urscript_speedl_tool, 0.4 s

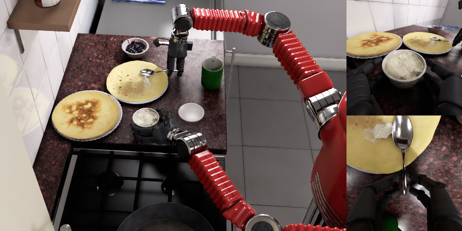R 20 1144 1317, -10 99 -1, -6 1 100, 21, tips 18 -19 147, 18 19 147, -18 19 147, -18 -18 147. L -70 1132 1033, -59 36 72, 77 0 63, 93, tips 18 55 147, 18 -54 147, -18 -54 147, -18 54 147. Camera 2066, 1 73 69, 100 -1 0

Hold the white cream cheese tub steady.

speedl(in_tool([0.000, 0.000, 0.000, -0.01, 0.00, -0.01]), a=5) # right
rq_move(211) # right
set_thumb([0.000, 0.000, 0.000]) # right
set_index([0.000, 0.000, 0.000]) # right
set_middle([0.000, 0.000, 0.000]) # right
set_ring([0.000, 0.000, 0.000]) # right
speedl(in_tool([-0.001, 0.000, 0.003, 0.00, 0.00, 0.00]), a=5) # left
rq_move(66) # left
set_thumb([0.000, 0.000, 0.000]) # left
set_index([0.000, 0.000, 0.000]) # left
set_middle([0.000, 0.000, 0.000]) # left
set_ring([0.000, 0.000, 0.000]) # left
